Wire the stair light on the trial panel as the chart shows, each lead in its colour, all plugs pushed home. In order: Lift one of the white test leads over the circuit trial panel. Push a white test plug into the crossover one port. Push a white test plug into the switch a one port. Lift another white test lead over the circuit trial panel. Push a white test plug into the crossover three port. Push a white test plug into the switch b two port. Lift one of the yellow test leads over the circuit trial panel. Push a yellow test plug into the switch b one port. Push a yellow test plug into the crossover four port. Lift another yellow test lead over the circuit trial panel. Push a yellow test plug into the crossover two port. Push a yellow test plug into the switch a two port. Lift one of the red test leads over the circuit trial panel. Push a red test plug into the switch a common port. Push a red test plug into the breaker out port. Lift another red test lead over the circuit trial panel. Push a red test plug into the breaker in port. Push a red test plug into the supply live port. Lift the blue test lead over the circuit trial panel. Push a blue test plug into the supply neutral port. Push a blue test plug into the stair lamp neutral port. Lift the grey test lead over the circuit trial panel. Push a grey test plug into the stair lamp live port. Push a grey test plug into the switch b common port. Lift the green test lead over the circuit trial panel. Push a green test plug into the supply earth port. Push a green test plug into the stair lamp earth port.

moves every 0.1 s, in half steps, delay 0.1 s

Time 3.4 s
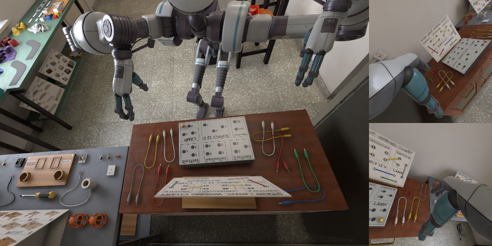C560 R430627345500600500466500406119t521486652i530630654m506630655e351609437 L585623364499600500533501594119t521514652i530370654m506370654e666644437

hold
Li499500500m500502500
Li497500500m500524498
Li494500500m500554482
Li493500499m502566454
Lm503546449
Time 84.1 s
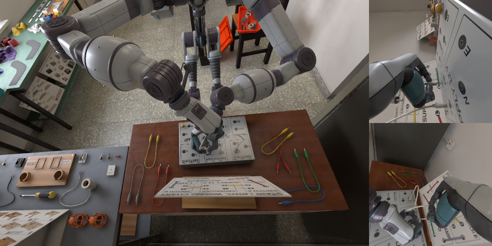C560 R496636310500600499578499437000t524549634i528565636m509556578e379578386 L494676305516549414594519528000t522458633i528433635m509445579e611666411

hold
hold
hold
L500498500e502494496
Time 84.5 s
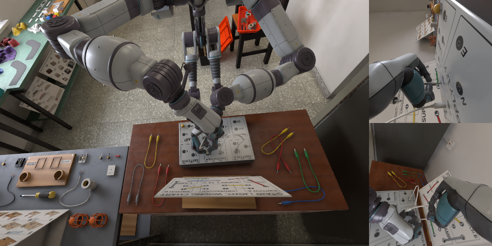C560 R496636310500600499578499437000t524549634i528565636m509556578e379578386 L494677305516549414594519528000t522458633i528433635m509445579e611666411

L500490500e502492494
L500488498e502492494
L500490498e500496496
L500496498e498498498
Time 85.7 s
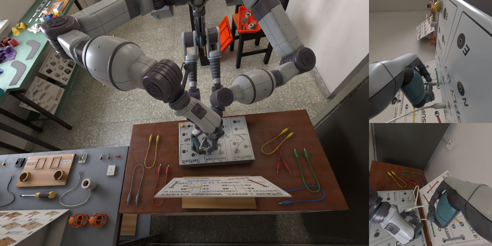C560 R496636310500600499578499437000t524549634i528565636m509556578e379578386 L494677305516549414594519528000t522458633i528433635m509445579e611666411

hold
hold
L500496500
L500490500
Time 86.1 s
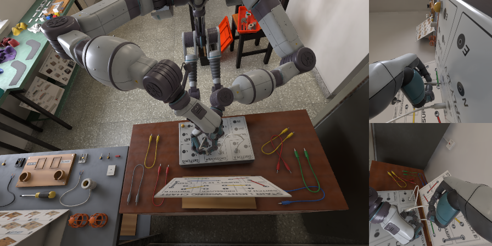C560 R496636310500600499578499437000t524549634i528565636m509556578e379579386 L494677305516549414594519528000t521458633i528433635m509445579e611666411

L500488500
L500492500
L502496504
L502500506
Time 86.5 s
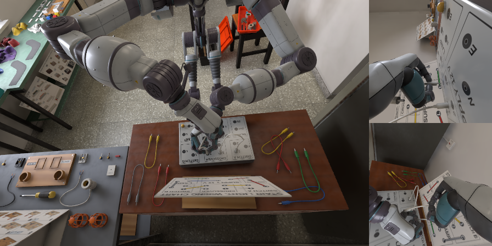C560 R496636310500600499578499437000t524549634i528565636m509556578e379579386 L494675305516549414594519528000t522458633i528433635m509445579e611665410

L502502506
L502502506
L500504504
L500508502
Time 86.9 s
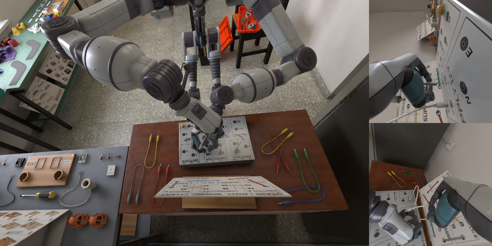C560 R496636310500600499578499437000t524549634i528565636m509556578e379579386 L495675306516549414594519528000t522458633i528433635m509445579e611665411

L500510500
L500510500
hold
hold
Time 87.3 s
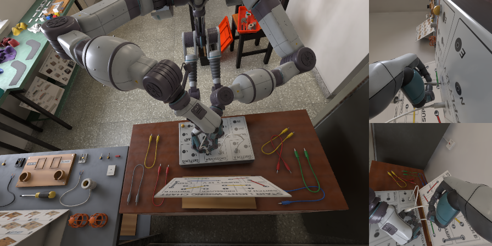C560 R496636310500600499578499437000t524549634i528565636m509556578e379579386 L494677306516549414594519528000t522458633i528433635m509445579e611666411

hold
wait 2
L500500502
hold
hold
